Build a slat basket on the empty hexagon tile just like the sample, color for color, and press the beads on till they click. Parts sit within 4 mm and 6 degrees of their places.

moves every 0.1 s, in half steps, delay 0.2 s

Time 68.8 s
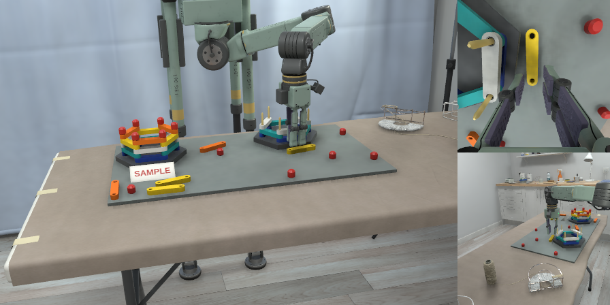C521 R543605547500600500537500407027e571538632

R500508500
R500518500
R500528500500498500500
R500528500500498500473
R500520500
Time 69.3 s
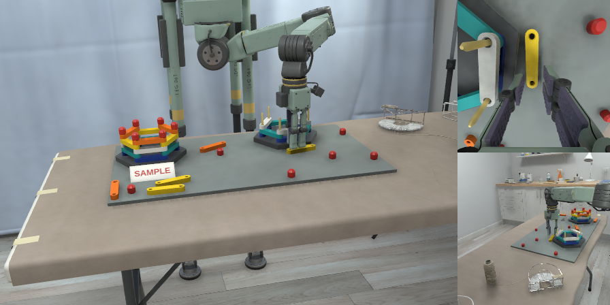C521 R543608547500600500537500407027e572540632

R500512500
hold
hold
R500484500
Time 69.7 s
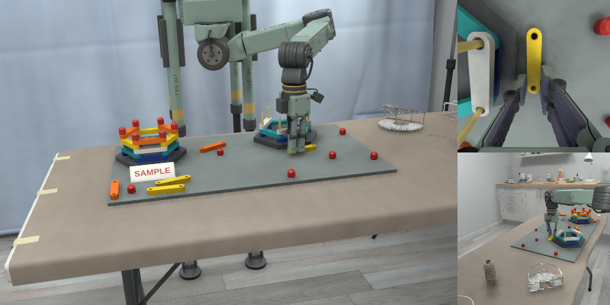C521 R543611547500600500537500407018e572541632

R500462500
R502430501
R499408502
R499406506500502500500
